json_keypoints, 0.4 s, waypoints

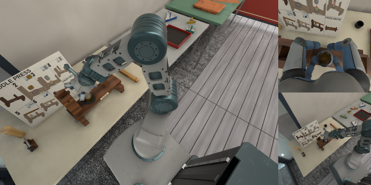R 531 93 212, 60 20 -78, -30 -84 -44, 61, tips 0 -31 153, 24 0 151, 0 49 157, -47 0 157. Base. Camera -7 117 791, 41 -36 -83, -66 -75 0
{"arm": {"points": [459.0, 69.7, 305.5, 542.6, 127.5, 230.0, 518.4, 59.2, 194.2], "thumb": [0.0, -30.7, 153.4], "index": [23.9, 0.0, 151.0], "middle": [0.0, 49.1, 157.0], "ring": [-47.0, 0.0, 157.1]}, "base": [0.0, 0.0, 0.000]}

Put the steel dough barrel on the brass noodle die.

{"arm": {"points": [458.4, 69.3, 290.6, 539.1, 119.7, 210.9, 520.1, 66.1, 183.0], "thumb": [0.0, -37.7, 155.4], "index": [31.9, 0.0, 154.0], "middle": [0.0, 31.1, 153.0], "ring": [-30.0, 0.0, 153.1]}}
